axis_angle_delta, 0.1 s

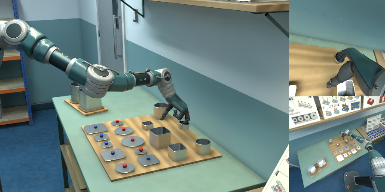R 225 -759 909, 9 22 -97, -9 -97 -23, 86, tips 15 -12 123, 20 101 125, 4 77 124, -9 38 59, -21 38 55. Base. Camera -1221 -682 1510, 95 4 -32, 3 -100 -2

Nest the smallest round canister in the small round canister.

position: -4.3 -2.2 1.0; rotation: -0.14 0.04 -0.99 3.0; gripper: 8.6; thumb: 0.0 0.0 0.0; index: 0.1 0.6 -0.2; middle: 0.0 -0.6 -0.2; ring: 0.0 0.0 0.0; little: 0.0 0.0 0.0
base: 0.0 0.0 0.0
